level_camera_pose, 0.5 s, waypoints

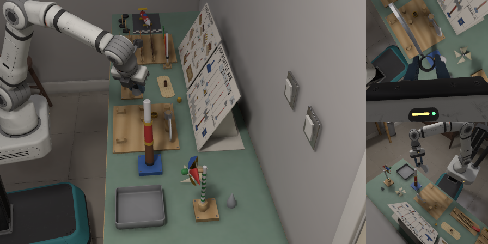R -147 820 1242, 15 88 44, 94 1 -34, 31. Base. Camera 1167, 1 61 79, 100 -1 0
R463705560515588544594501466031 B500500500

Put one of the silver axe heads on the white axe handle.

R472710558514588545595501469028
